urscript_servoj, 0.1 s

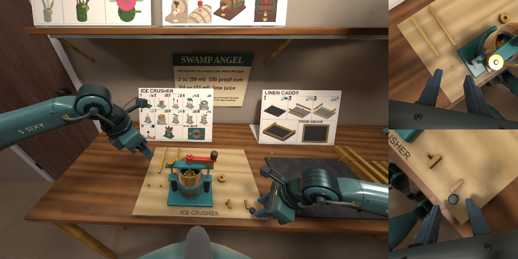R joints 71 74 -99 133 -114 54 4, 331 -214 62, 17 30 -94, 86 -51 0, 40. L joints 83 56 -75 122 -94 81 18, 429 165 223, 23 -25 -94, -73 -68 0, 35. Torso joints 408. Base. Camera 116 2 549, 80 2 -61, 2 -100 0
servoj([1.2363, 1.2975, -1.7233, 2.3242, -1.9931, 0.9428, 0.0652]) # right
rq_move(163) # right
servoj([1.4534, 0.9832, -1.3076, 2.1229, -1.6452, 1.4122, 0.3083]) # left
rq_move(173) # left
set_torso([0.408])
set_base([0.000, 0.000, 0.0000])

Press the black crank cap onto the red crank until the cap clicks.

servoj([1.2360, 1.2958, -1.7231, 2.3239, -1.9936, 0.9438, 0.0661]) # right
servoj([1.4265, 1.0686, -1.3066, 2.1309, -1.6889, 1.3999, 0.3883]) # left
